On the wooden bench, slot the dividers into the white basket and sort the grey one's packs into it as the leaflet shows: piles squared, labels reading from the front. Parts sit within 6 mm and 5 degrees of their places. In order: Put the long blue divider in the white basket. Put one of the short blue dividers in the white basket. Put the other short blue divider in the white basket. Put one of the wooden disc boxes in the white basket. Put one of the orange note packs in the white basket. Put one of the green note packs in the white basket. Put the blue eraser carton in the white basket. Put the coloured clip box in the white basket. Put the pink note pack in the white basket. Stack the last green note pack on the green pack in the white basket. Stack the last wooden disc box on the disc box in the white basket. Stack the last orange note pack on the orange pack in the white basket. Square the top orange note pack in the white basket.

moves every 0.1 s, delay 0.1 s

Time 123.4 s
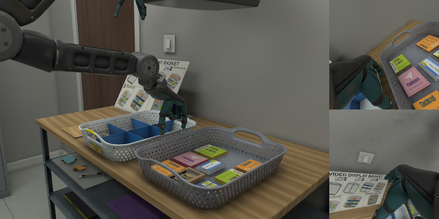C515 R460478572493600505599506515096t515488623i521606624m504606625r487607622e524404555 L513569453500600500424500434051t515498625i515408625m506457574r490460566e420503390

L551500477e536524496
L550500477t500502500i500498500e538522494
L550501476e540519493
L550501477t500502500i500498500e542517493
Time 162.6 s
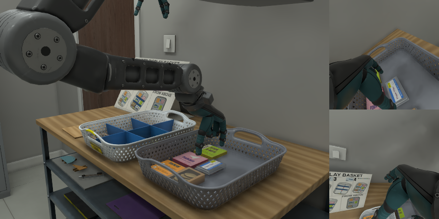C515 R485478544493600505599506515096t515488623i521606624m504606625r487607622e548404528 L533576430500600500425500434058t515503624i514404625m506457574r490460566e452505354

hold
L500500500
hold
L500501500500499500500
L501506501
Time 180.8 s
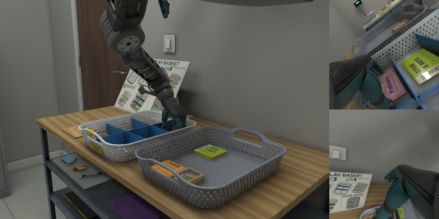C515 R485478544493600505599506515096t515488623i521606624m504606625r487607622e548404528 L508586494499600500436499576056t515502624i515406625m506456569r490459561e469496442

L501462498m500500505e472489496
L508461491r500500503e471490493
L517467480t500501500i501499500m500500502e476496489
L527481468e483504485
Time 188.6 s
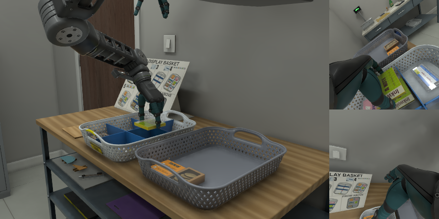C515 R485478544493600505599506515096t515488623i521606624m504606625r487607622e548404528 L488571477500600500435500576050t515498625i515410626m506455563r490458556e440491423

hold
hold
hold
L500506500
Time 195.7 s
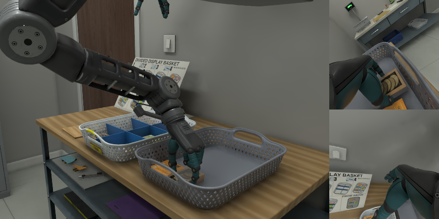C515 R485478544493600505599506515096t515488623i521606624m504606625r487607622e548404528 L513586412499600500434499575036t515490624i515420625m506456568r490460560e435499386

L500491500m500500497r500499498
L500481500
L500468500t500484499m500500497r500499498
L499459502
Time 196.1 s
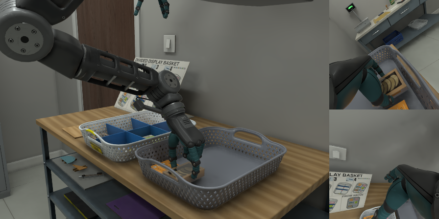C515 R485478544493600505599506515096t515488623i521606624m504606625r487607622e548404528 L513581412500600500434499575036t515490624i515420625m506456565r490459557e434497386

L492459509500495500500
L484465518500489500500m500499499r500498499
L477479525500484500500
L474492529500482500500
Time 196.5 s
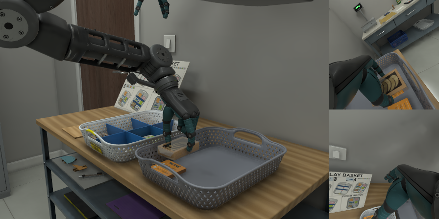C515 R485478544493600505599506515096t515488623i521606624m504606625r487607622e548404528 L509565417500600501426499567037t515490624i515420625m506456563r490458556e428491383

L472499531500481500500
L472500532500480500500
L472500532500480500500
L472500532500480500500
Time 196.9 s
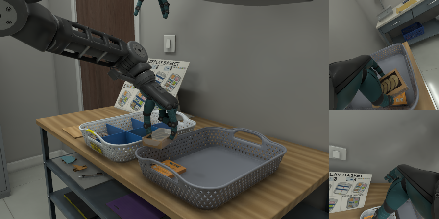C515 R485478544493600505599506515096t515488623i521606624m504606625r487607622e548404528 L495564432500600500409500540037t515490624i515420625m506455563r490457555e424484378

L472500531500481500500
L472500531501481500500
L472500531501480500500e496493500
L472500531500480500500
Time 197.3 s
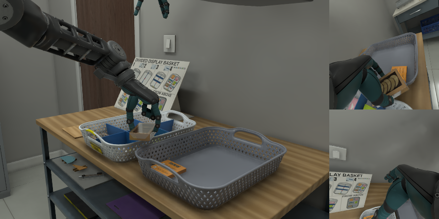C515 R485478544493600505599506515096t515488623i521606624m504606625r487607622e548404528 L485564443500600500401500516037t515490624i515420625m506455563r490457555e424483377

L471500532500480500500
L472500532501480500500
L472500531501481501500
L472500531500481501500
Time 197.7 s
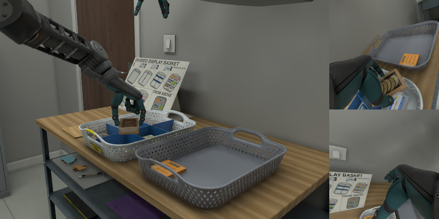C515 R485478544493600505599506515096t515488623i521606624m504606625r487607622e548404528 L472564456500600500401500487037t515490624i515420625m506455563r490457555e423481378

L472500532500480500500
L472500531501480500500
L472500530501480500500
L473501531500481500500e499499511
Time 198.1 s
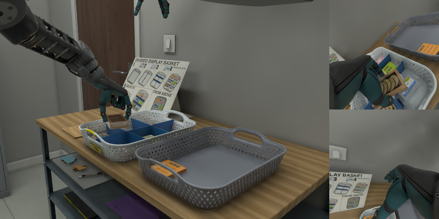C515 R485478544493600505599506515096t515488623i521606624m504606625r487607622e548404528 L458564471500600500411500455037t515490624i515420625m506455563r490457555e423482381

L475504529500482501500
L477508526501484501500t502484498
L484514517501489500500
L492517509500494500500
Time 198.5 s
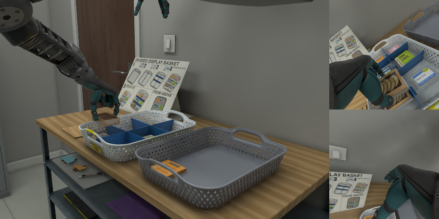C515 R485478544493600505599506515096t515488623i521606624m504606625r487607622e548404528 L449568482500600500423500436037t515490624i515420625m506455563r490457555e424484386

L497512503
hold
L500500500501500501500
hold
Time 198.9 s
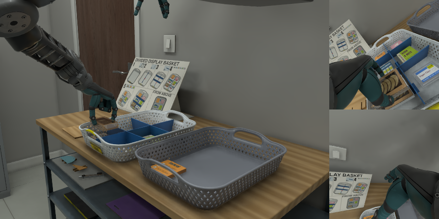C515 R485478544493600505599506515096t515488623i521606624m504606625r487607622e548404528 L448571482500600500424500435037t516490624i515420625m506455563r490457555e425486388

hold
L498508500
L497516500500501500500
L498520500
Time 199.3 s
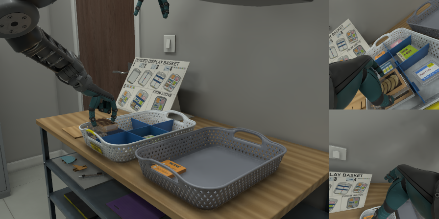C515 R485478544493600505599506515096t515488623i521606624m504606625r487607622e548404528 L448573482500600500424500435037t516490624i515420625m506455563r490457555e425486388

L499519500
L500515500
L500511500t500488499i501511499
Lt500496500i500504500
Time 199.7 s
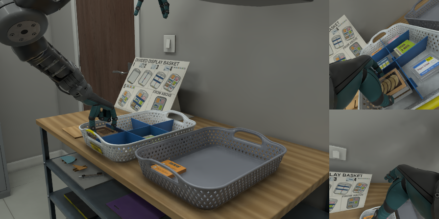C515 R485478544493600505599506515096t515488623i521606624m504606625r487607622e548404528 L447581482500600500424500436037t516490624i515420625m506455563r490457555e428490390

L500502500t500501500i500499500
Lt500503500i500497500
Lt500504500i500496500
hold
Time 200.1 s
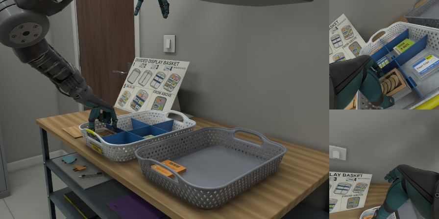C515 R485478544493600505599506515096t515488623i521606624m504606625r487607622e548404528 L447581482500600500424500435041t515492624i515417625m506455563r490457555e428490390

Lt500501500i500497500m500500501r500501501
Lt500499500m500501505r500502505
Lm500502507
Lm500501507r500501505
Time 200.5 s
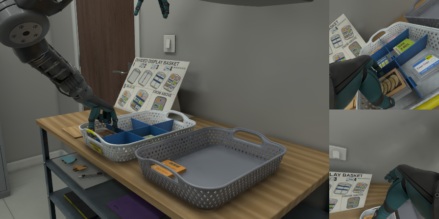C515 R485478544493600505599506515096t515488623i521606624m504606625r487607622e548404528 L447581482500600500424500435043t515493624i515414625m506457567r490459559e428490390

Lm500500506r500501506
hold
Lm500500503
L500498500
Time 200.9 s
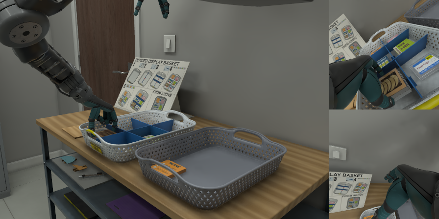C515 R485478544493600505599506515096t515488623i521606624m504606625r487607622e548404528 L447581482500600500424500435043t515493624i515414625m506457573r490460565e428490390

L500492499m500500501r500500501
L501483498500499500500i500499500
L506475494500495500500e489485486
L512473488500491500500t500501500i500498500
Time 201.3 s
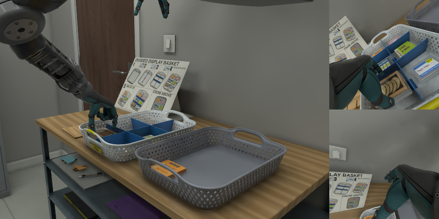C515 R485478544493600505599506515096t515488623i521606624m504606625r487607622e548404528 L448576482500600500425500434043t515493624i515414625m506457574r490460566e427489389

L518480482499486500500i500499500
L522490478499483500500t500502500i500498500
L524497476500481500500i500499500
L524500476500481500500t500502500i500498500
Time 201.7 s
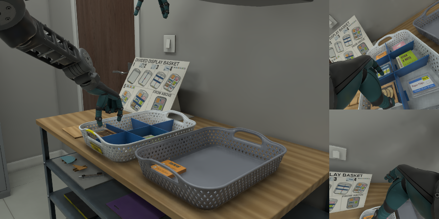C515 R485478544493600505599506515096t515488623i521606624m504606625r487607622e548404528 L456569474499600499440499420045t515494624i515412625m506457574r490460566e423483378

L524500476500481499500
L524500477500481499500t500502500i500498500
L523501477500481500500
L523501477500481501500t500502500i500498500
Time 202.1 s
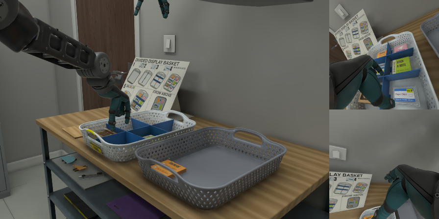C515 R485478544493600505599506515096t515488623i521606624m504606625r487607622e548404528 L468569463500600499468499405048t515496624i515410626m506457574r490460566e428485363

L523500477500481501500t500502500
L523500477501481500500t500503500i500498500
L523500477501482500500t500502500
L523500477500482501500t500502500i500498500
